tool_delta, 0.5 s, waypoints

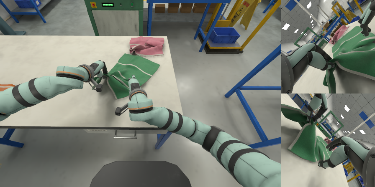R -37 439 325, -8 88 46, -13 -47 87, 50, tips 13 8 105, 18 70 106, 3 71 106. L -167 410 386, 10 94 33, -25 35 -90, 6, tips 11 -25 105, 14 -44 106, 3 -43 106. Base. Head 0 46. Camera 1307, 0 83 56, 100 0 0

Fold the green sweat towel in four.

R542512511503486526501t500500500i500500500m500500500 L500500500500500500494t503478493i502513495m501506497 B500500500 E500499
